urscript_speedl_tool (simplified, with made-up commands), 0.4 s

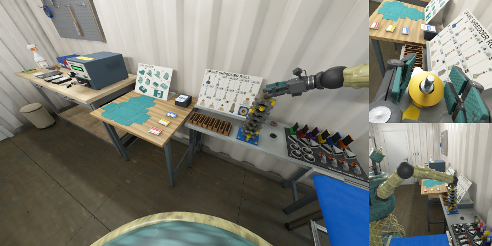R 461 300 629, -66 51 56, 65 0 76, 57. Base. Camera 615, 0 65 76, 100 0 0

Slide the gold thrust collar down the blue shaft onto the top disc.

speedl(in_tool([-0.020, 0.000, 0.012, 0.00, 0.00, 0.00]), a=5)
rq_move(90)
set_base([0.000, 0.000, 0.000])
